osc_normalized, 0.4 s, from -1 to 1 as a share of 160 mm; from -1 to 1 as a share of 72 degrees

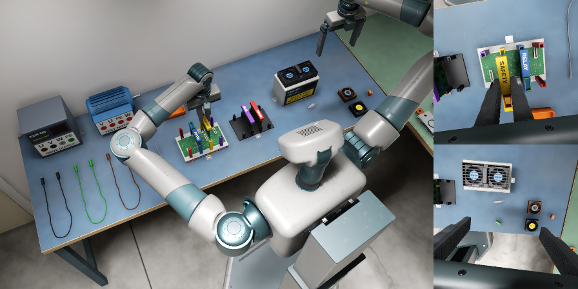R 442 -496 356, 0 0 -100, -26 -97 0, 128. L 569 24 172, 0 1 -100, 19 98 1, 17. Base. Camera -218 449 1478, 44 -26 -86, -56 -83 -3

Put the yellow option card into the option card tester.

[0.000, 0.000, 0.000, 0.000, 0.000, 0.000, -1.00, 0.005, -0.001, -0.247, 0.000, 0.000, 0.000, 1.00, 0.000, 0.000, 0.000]
